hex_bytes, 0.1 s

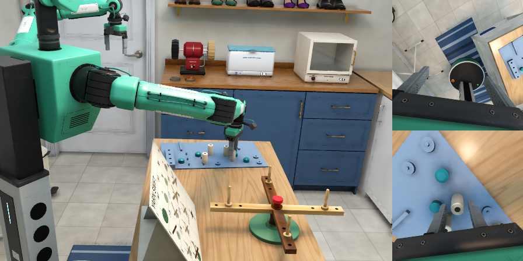R 194 764 1689, 0 100 -1, -42 -1 -91, 41. L -378 387 2016, 0 100 0, 80 0 -60, 110. Base. Camera 818, 1 37 93, 100 -4 0

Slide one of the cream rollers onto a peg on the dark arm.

7FE802819800800800A0C800800800800800800000800800800
